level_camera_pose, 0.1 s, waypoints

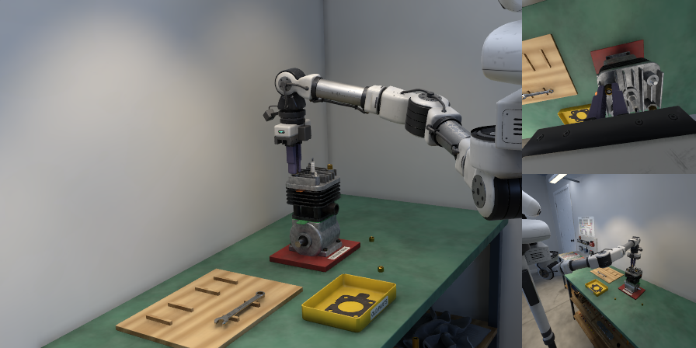R 63 431 1743, 0 100 0, 54 0 84, 12. Base. Camera 680, -1 25 97, 100 6 0
R516608686500600500554500584012 B500500500

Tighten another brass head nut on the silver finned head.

R516608686500600500575500566000
